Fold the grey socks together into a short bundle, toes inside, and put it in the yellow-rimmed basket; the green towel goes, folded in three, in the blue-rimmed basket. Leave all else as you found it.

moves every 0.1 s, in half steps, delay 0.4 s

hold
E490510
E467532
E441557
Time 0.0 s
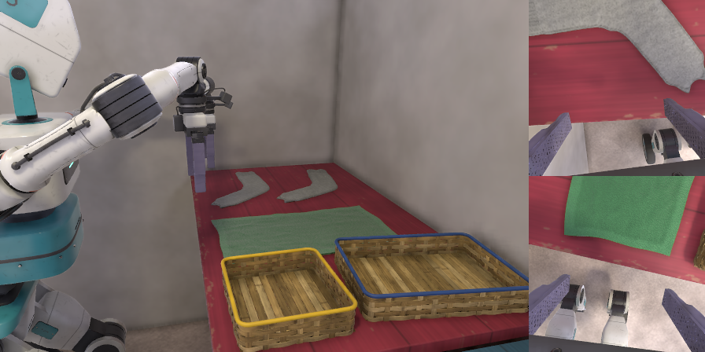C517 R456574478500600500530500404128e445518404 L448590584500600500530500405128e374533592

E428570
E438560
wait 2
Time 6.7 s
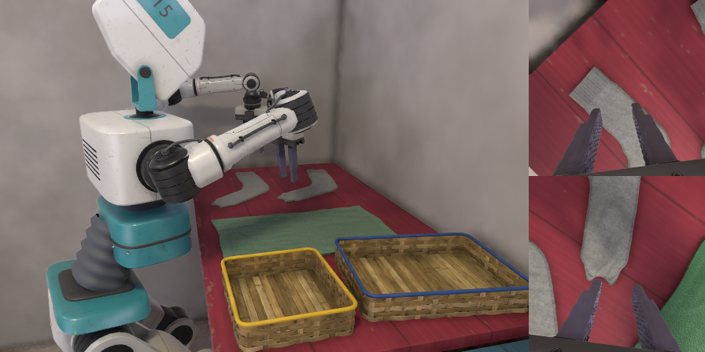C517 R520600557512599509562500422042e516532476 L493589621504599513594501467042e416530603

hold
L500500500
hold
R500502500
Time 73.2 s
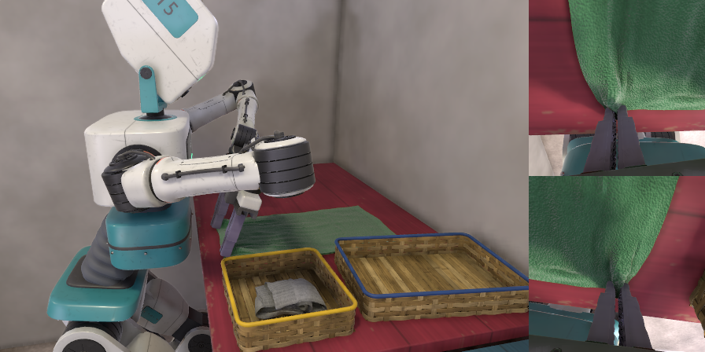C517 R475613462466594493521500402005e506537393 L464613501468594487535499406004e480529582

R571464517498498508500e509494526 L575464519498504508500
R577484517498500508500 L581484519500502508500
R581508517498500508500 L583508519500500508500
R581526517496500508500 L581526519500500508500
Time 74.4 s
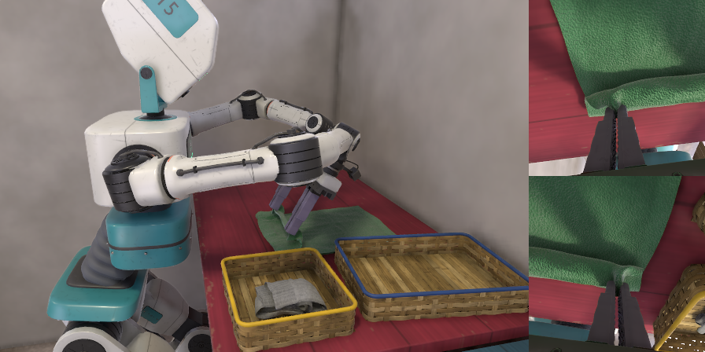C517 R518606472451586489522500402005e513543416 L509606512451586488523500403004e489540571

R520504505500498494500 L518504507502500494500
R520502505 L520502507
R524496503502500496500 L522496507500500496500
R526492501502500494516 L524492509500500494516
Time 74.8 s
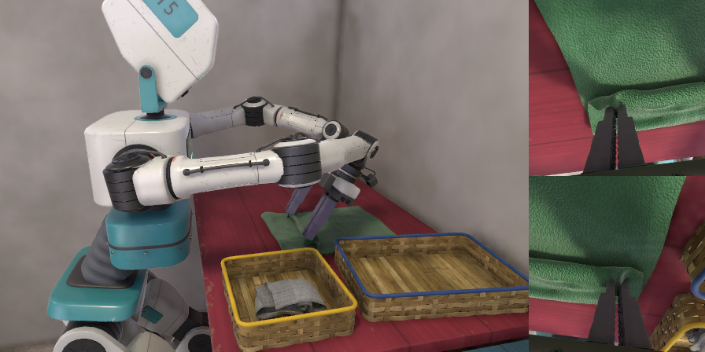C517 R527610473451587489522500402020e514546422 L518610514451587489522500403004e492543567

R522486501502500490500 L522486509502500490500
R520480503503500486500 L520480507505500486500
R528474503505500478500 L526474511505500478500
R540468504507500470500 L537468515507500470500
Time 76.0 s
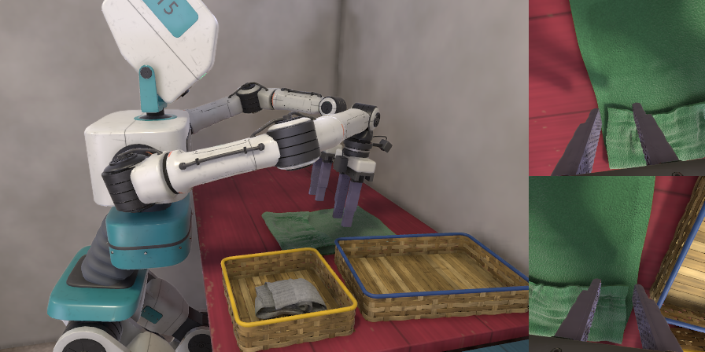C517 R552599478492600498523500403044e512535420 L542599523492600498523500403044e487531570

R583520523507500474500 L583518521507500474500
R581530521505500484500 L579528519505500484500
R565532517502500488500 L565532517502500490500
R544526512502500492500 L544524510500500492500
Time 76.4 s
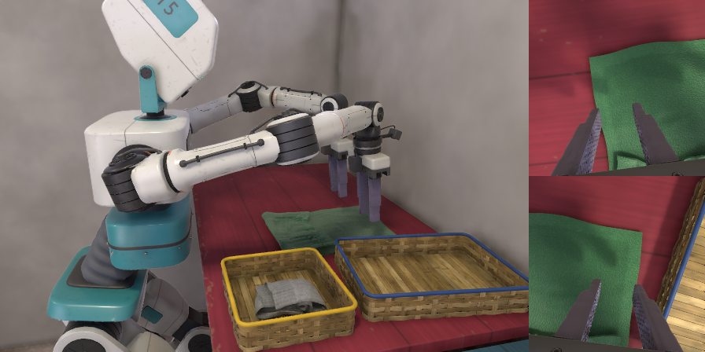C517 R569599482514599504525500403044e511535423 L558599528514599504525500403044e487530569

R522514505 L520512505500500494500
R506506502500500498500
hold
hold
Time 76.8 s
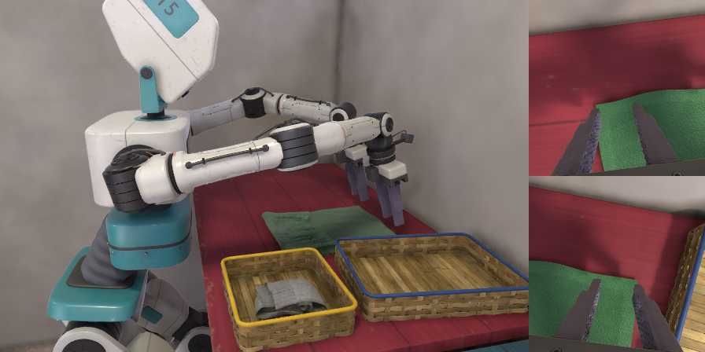C517 R587605487529596507525500403044e513542432 L576605532528596507525500403044e492537563

R500516498 L500518502500494500500
R500534498500502500500 L502534502500490500500e504508492
R502540498 L502538502500492500500
R502532498 L500532502500494500500
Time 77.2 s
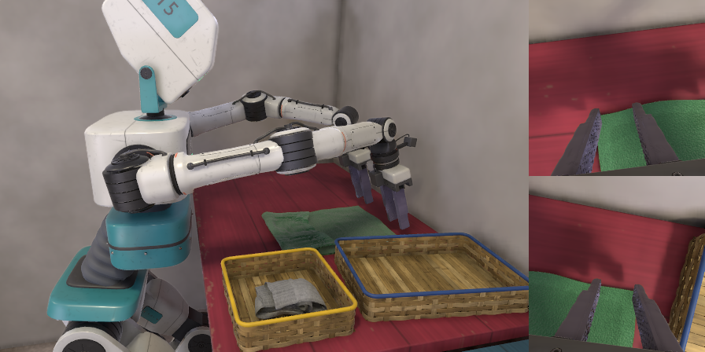C517 R589606487530595507525500403044e513543433 L578606533530595507525500403044e491537564

R500524500 L500526500
R500518500 L500518500500498500500
R500510500
L500506500
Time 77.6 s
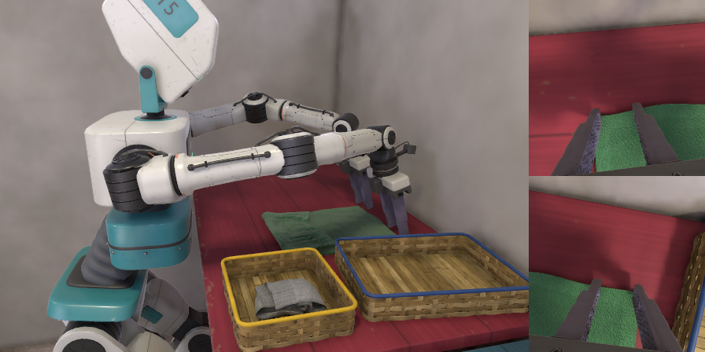C517 R589613487530595507524500403044e513546432 L578613533529595509530500405044e492540563

R500506500500500500490 L500506500500500500490
hold
hold
L500506500500500502497
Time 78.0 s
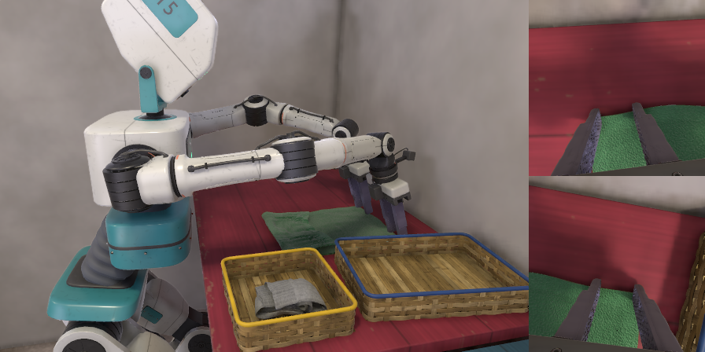C517 R589615487530595507524500403044e513547432 L578615533530595510532500405044e493541562

R500506500500500502497
hold
R500506500500500500490 L500506502502500502490
L500506500
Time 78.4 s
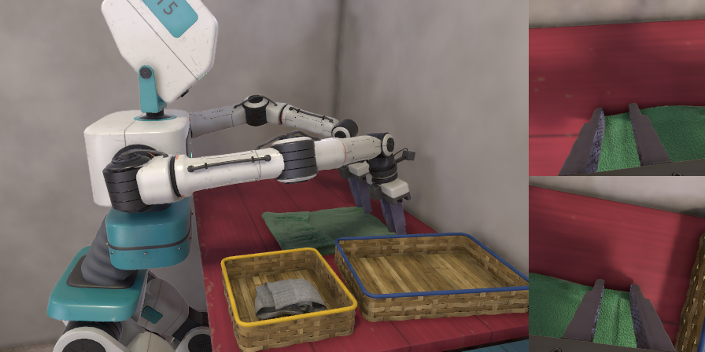C517 R589615487531595508524500403035e513547432 L578615533530595509532499405031e493541562

R498506500498500500490 L500506500500500500490
R498506502 L500506498
R498506504500500502494 L500506500500500502494
R498506504500500502494 L500506496502500502494
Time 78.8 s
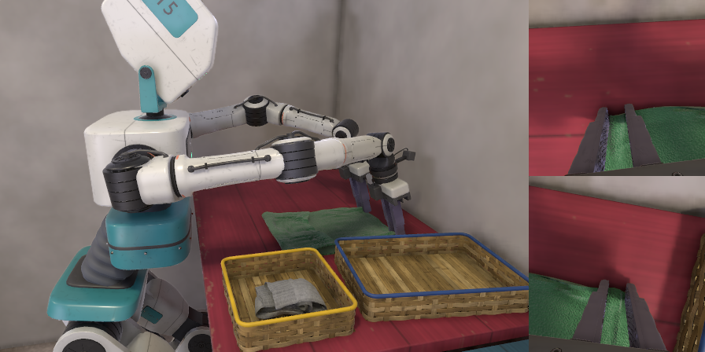C517 R589615487531595508524500403022e513547432 L578615533529595510532500405022e493541562

R500506504 L500506496
R498506508 L500506492
R498506510 L502506490
hold
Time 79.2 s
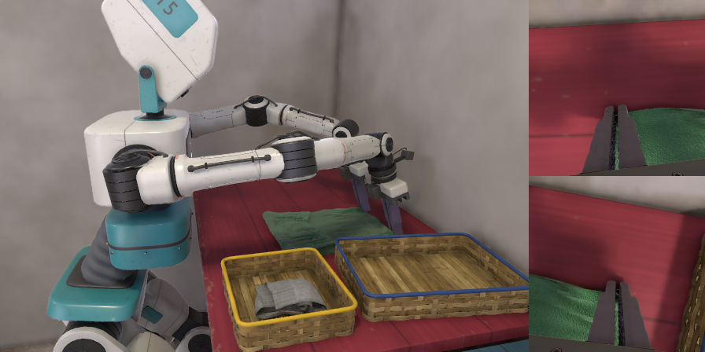C517 R589615488530595508524500403005e513547433 L578615532530595509532500405005e493541561

R498506504
hold
hold
R492492500 L492492496498504500500
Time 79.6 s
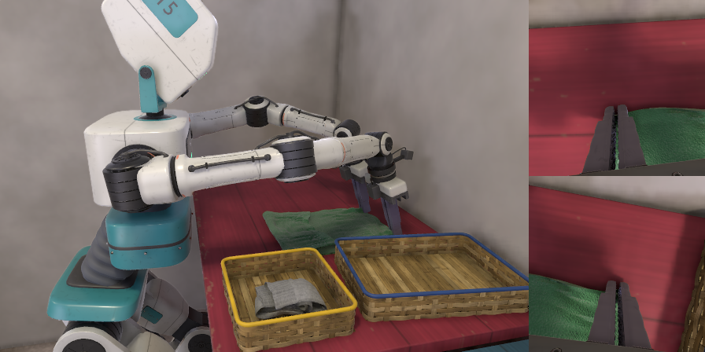C517 R589615489530595507524500403005e513547434 L578615531529595510532501405005e494541560

R484476497500502500500 L484474493500506498500
R472454493502502496500 L474452489500510496500
R461438486502502494500 L463438487500512496500e477450533
R447438484502502494500 L449438484502510494500
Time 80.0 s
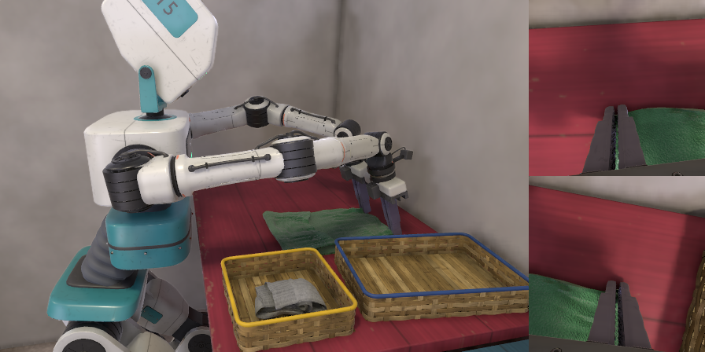C517 R588614489530595507524500403005e513546433 L578615530529595510531500405005e493541561

R437446483500502494500 L439446482502506494500
R429458479500500494500e480452437 L431460481500502492500
R423472479502500492500e478458437 L425474481500500492500
R419490479502500492500e478470439 L421490479502500492500
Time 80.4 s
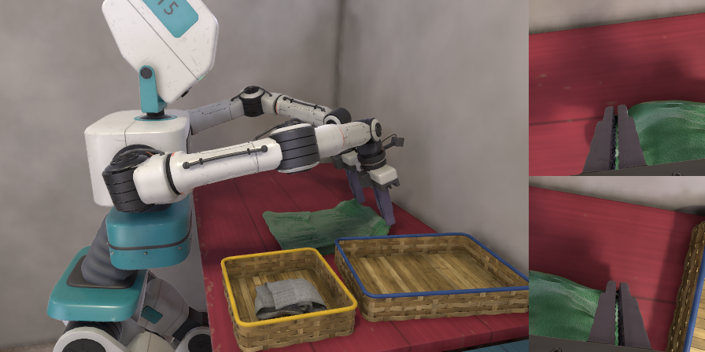C517 R580603487535593508523500403005e512536421 L570603528534594508523500403005e488530568

R419506479502500492500 L419504477502500492500
R421518479502500492500 L421518479502500492500e480476509
R421526481502500492500 L423526481502500494500
R423532479500500492500 L423532479502500494500
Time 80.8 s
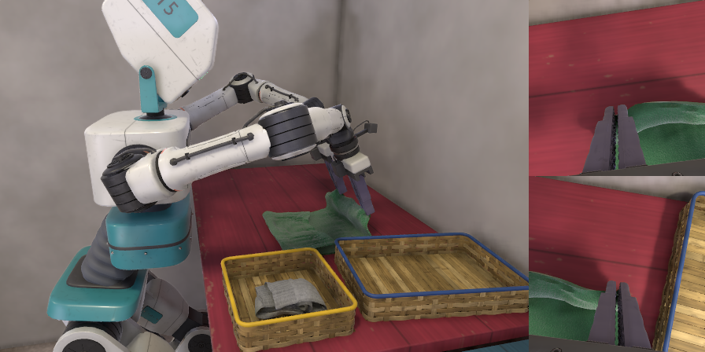C517 R563596482541591509522500403004e507527407 L553596523541591509522500403005e481522576

R425532481500500494500 L425534481502500492500
R425530481500500496500 L425532481502500494500
R429528481500500496500 L429528483500500496500e505490482
R445522486 L445520486
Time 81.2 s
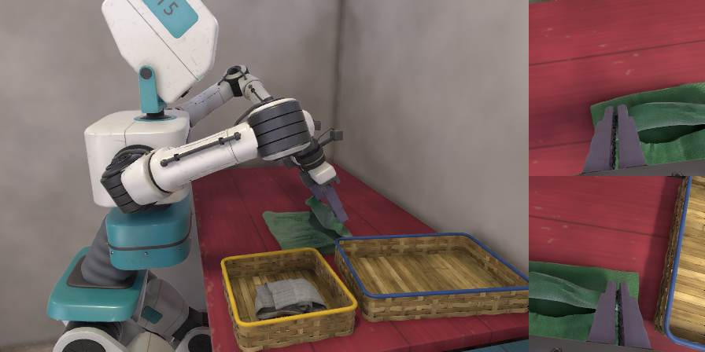C517 R545601478548587511522500402004e504526398 L536601518547588511523500403005e477518577

R460514490500500502524 L460512490500500502523
R472510495 L474508493
R480506495500500504500 L480506495500500504500
R482502495498500504500 L480504497500500506500
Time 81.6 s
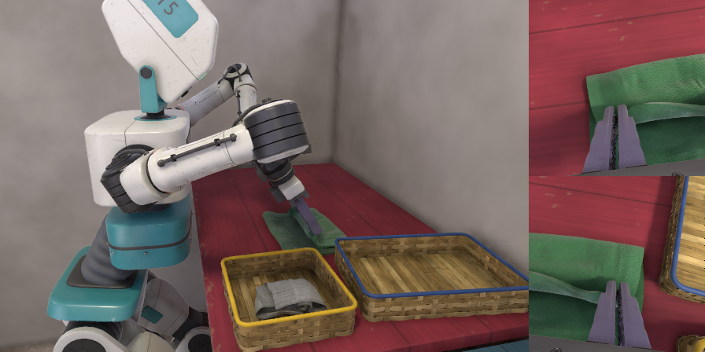C517 R530607474551585511522500402004e503526395 L521607515551585511522500403005e478516574

R482500493498500504500e494490500 L480502497
R478496493500500506500 L478496497498500504500
R478490491500500506500 L478488499498500506500
R488478494498500510500 L484478503498500510500
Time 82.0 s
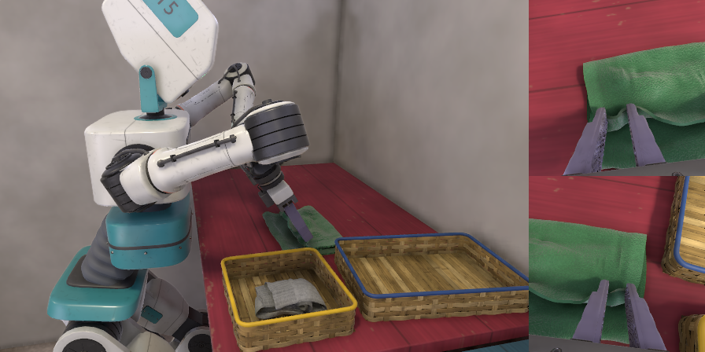C517 R525608473549586511522500402028e503526395 L515608514549587511523500403028e479516573

R496470498495500516538 L494470508497500516540
R501462514493500522500 L495462526493500522540
R503460532493500528500 L492456546489502526540
R500470558495500528500 L487466570481502525532e430528603
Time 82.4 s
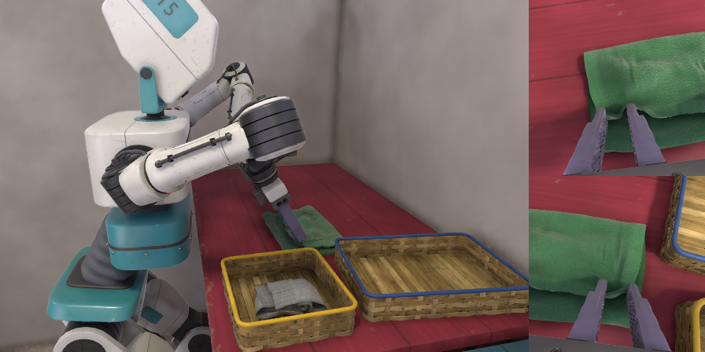C517 R521607471546588511522500403028e502525394 L511607513546588510522500403028e477516574

R499486576495500526500 L483478585475504521500e411550613
R499496584495500522500 L482488593475504517500e404566606
R501500586495500520500 L482492597475504517500e403570586
R501500584495500520500 L480490597477504517500e407562564
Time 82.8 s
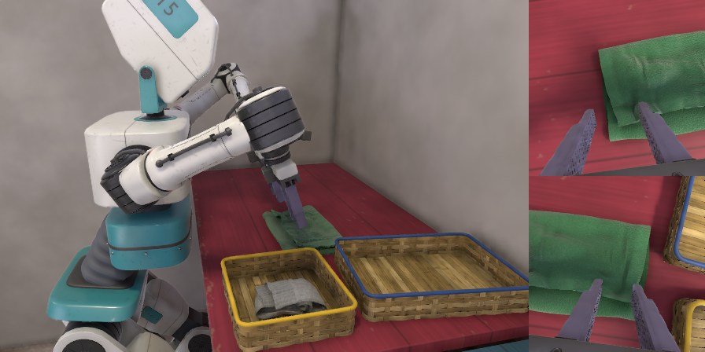C517 R521598478527596506522500403062e503521400 L509597523528596501522495403070e465518592

R501506584495500520500 L480490597477502515500
R499518582497500516500 L482490593481502513500
R497530576500500510500 L483490587488502512500
R496536556500500504500 L485492567
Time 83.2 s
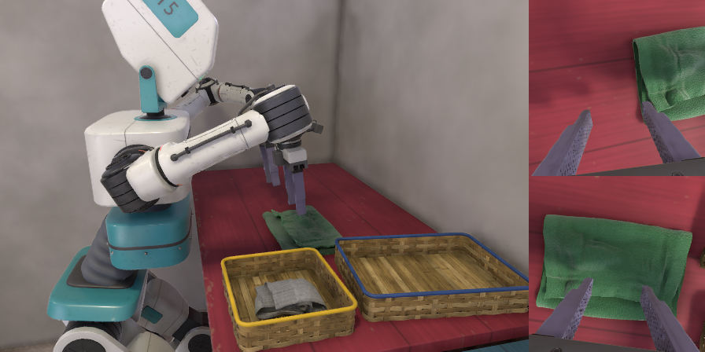C517 R521597495512599502522499403066e507522416 L505595542516597483521480404070e449530609

R497534536 L492494542500500502500
R499520516 L497496520
R502506504502500500500
hold
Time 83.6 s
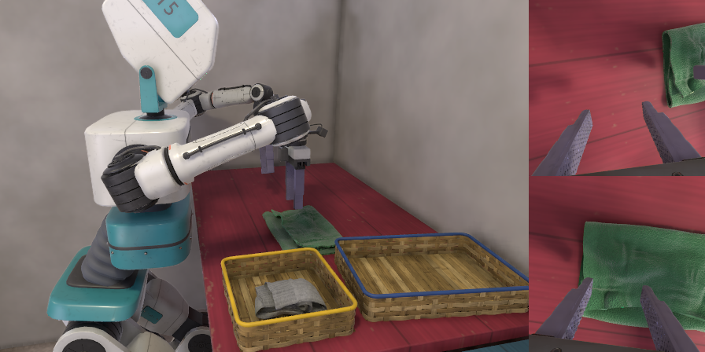C517 R520602512500600499523499403066e508529437 L501592562507595469522469408070e432541617

hold
R502518500496500498500
R504534500494500498500
R504536500494500498500
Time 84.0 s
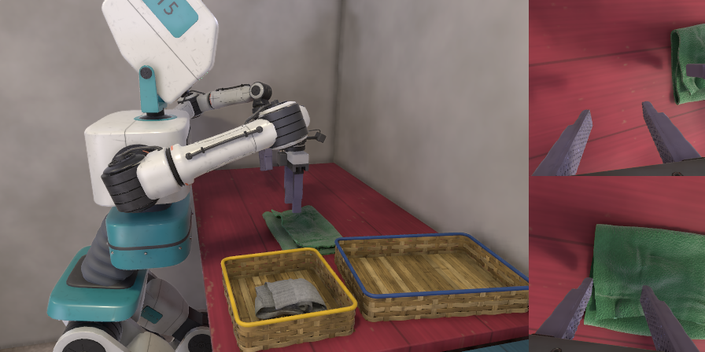C517 R520606515500600500523500403066e508532442 L500592566507595470522469407070e429543618

R502530500496500500500
R502524500498500500500
R502520498498500500490
R500514496498500500490
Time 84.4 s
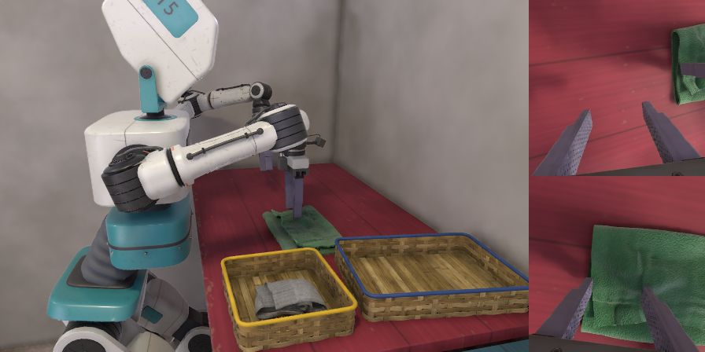C517 R520611515501600496523496403066e508534444 L500592566507595470522469407070e429543618

R502510494500500500490
R502508490
R502508488498500500490
R502508488498500500490e500494496
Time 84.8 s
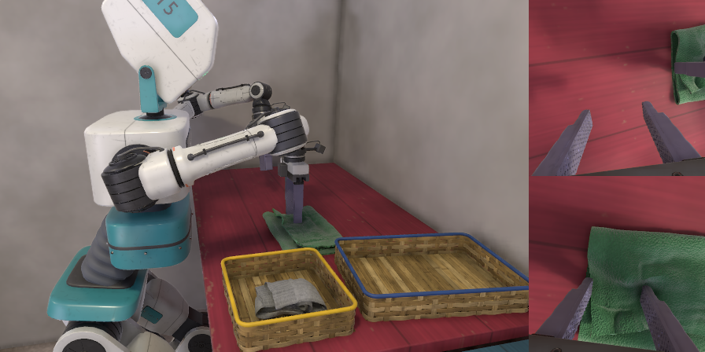C517 R520614515501600495523495403066e508536445 L500592566507595470522469407070e429543618

R502508488498500500490
R502508488498500500490
R502508488498500500490
R502508490498500500490
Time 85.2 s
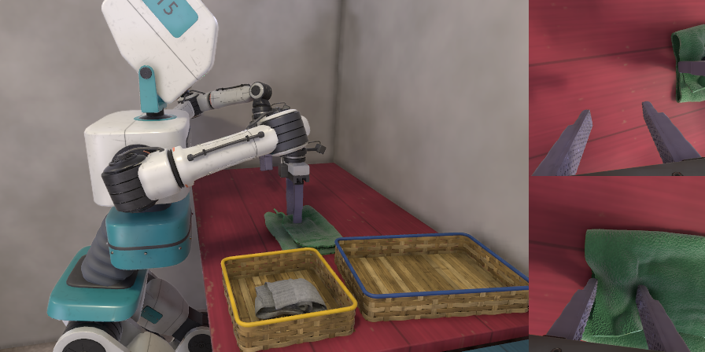C517 R521614514501600496523496403047e509535444 L500592566507595470522469407070e429543618

R502508490498500500490
R502508488498500500490
R502510488500500500490
R500512490500500502490
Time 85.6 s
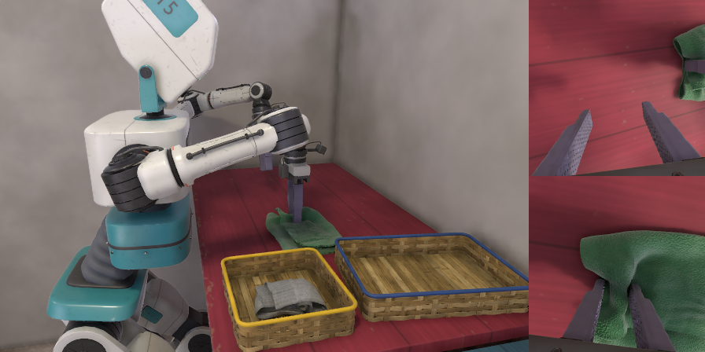C517 R521614512502600495523495403029e509535443 L500592566507595470522469407070e429543618

R500512490498500502490
R500514492498500502491
R500514494500500502491
R498516496500500502492
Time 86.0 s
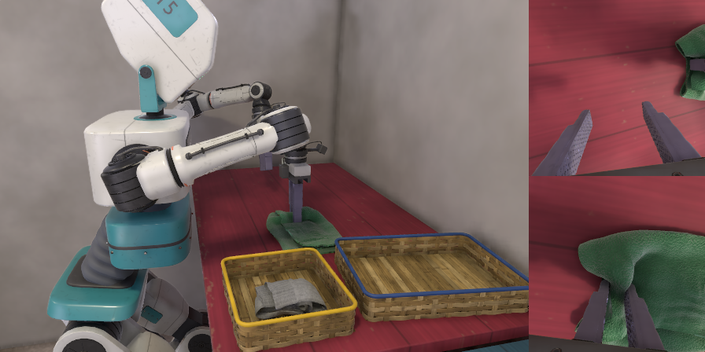C517 R522614511502600495522495403018e509534441 L500592566507595470522469407070e429543618

R498516498500500502492
R498512498500500502492
R500498494500502502500
R500480492502506502500
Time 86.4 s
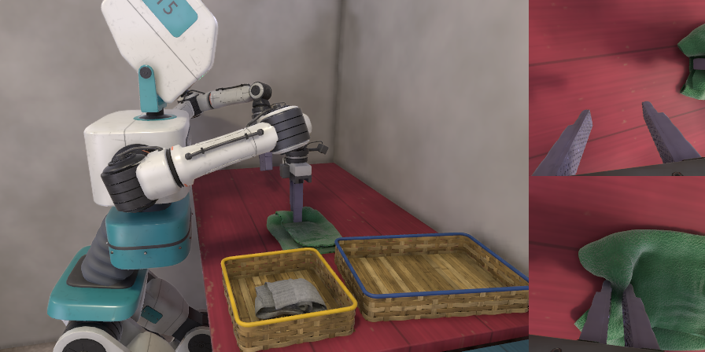C517 R522614510502600495522495403015e509534440 L500592566507595470522469407070e429543618

R500452490506510502500
R500432488506512500500
R502438490504510500500
R502456494504508502500
R502478496
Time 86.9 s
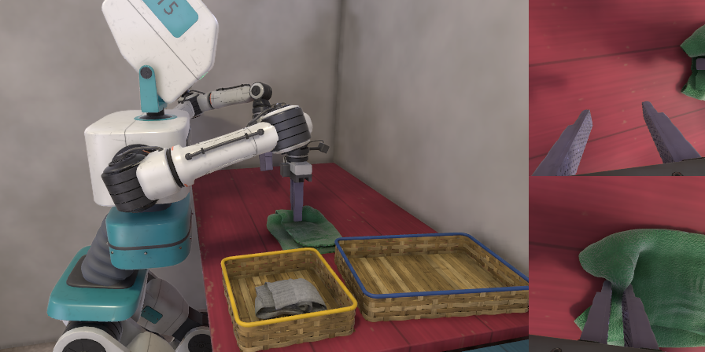C517 R522610509501600496519496402014e509531437 L500592566507595470522469407070e429543618

hold
R500500500500502500500
hold
hold
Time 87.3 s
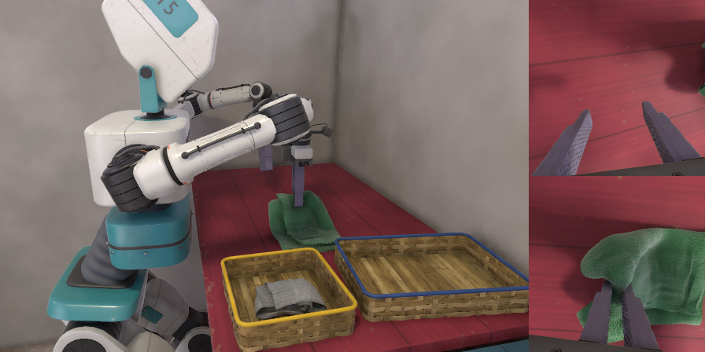C517 R523598507500600500513500401014e508527433 L500592566507595470522469407070e429543618

R500482494500508500500
R503460484500516500500
R507434472500522500500
R509418464500528500500e481456471
R514410461500534500500e477454469
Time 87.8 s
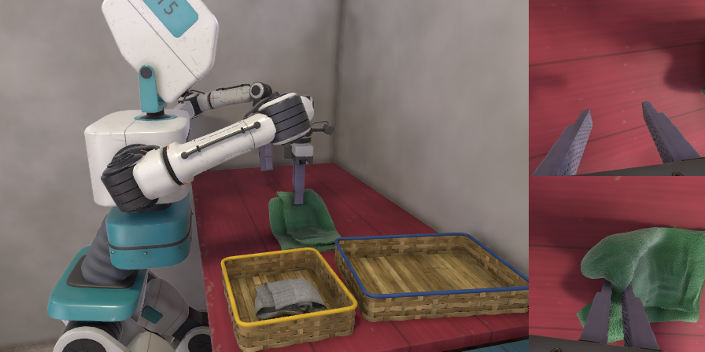C517 R523598507500600500512500401014e508527433 L500592566507595470522469407070e429543618

R518408455500534500500e479460471
R520410451500534500500e479464471
R524414447500534500500e479466475
R528416445498534500500
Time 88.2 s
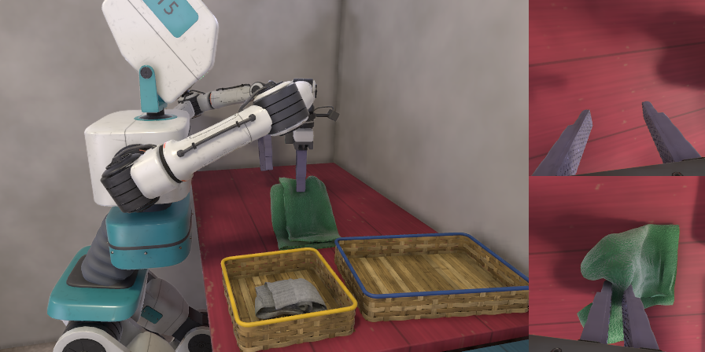C517 R524582500500600500494500400014e504518427 L500592566507595470522469407070e429543618

R530420441498536500500
R535426437500536500500
R537434433500536500500
R537452435500536498500
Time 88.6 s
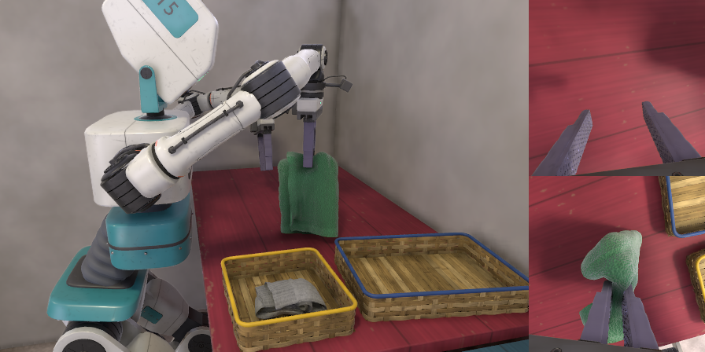C517 R529562489500600500469500405014e500510421 L500592566507595470522469407070e429543618

R534470441500538496500e481480477
R536482443500538494500e479478475
R536488443502536494500e485490471
R538496441502536494500
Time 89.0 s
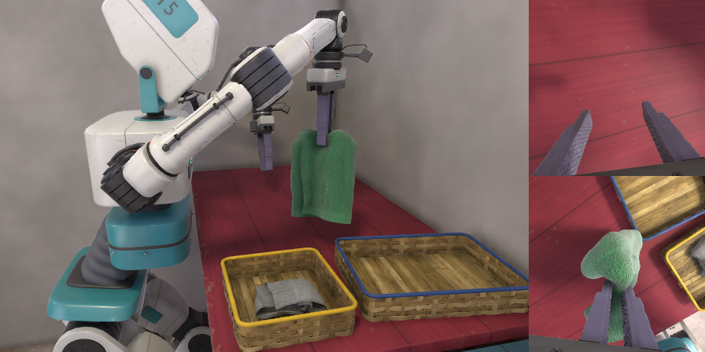C517 R537546474500600501444501417014e497507416 L500592566507595470522469407070e430543618

R540498440502538494500
R538498439502538494500
R539498437502536492500
R541498438502536492500
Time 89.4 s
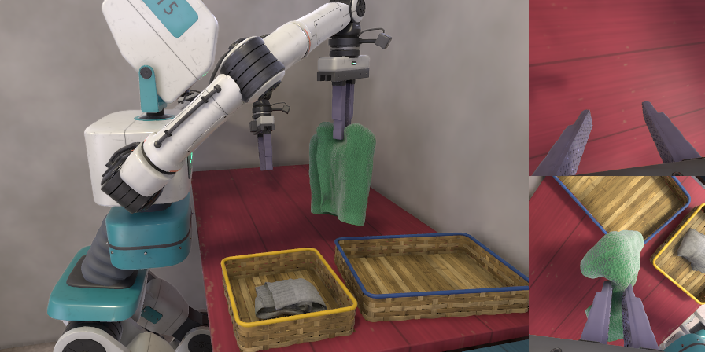C517 R545543461504600502424504435014e494504410 L500592566507595470522469407070e429543618

R541498438502538494500
R538498441502536494500
R536498443502534494500
R528498455502528496500
